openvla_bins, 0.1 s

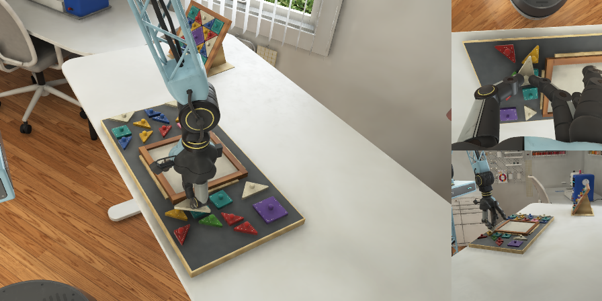R -82 111 971, -10 72 69, -42 -66 62, 8, tips 0 -17 176, 30 111 167, 0 14 179, -30 111 167. Base. Camera 822, 8 -75 -65

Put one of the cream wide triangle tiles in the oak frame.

124 122 134 126 138 137 0 128 128 128 128 128 128 128 128 128 128 128 128 128 128 128
